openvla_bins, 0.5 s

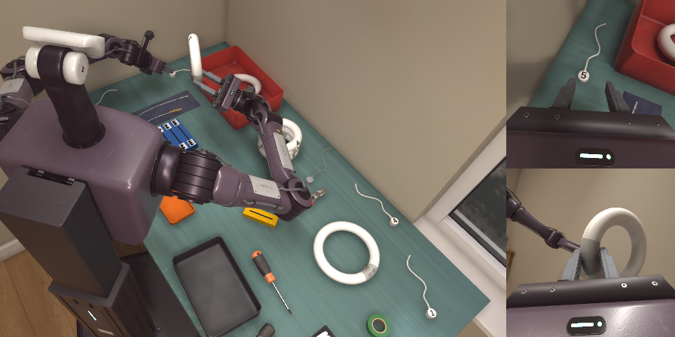R -164 -276 1218, -85 -44 -30, 37 -89 25, 29. L -339 -390 1548, 39 0 92, 80 49 -34, 48. Base. Camera 1134, 8 -58 -81

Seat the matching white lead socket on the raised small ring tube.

128 128 128 128 128 128 0 124 128 142 130 121 137 112 128 128 128
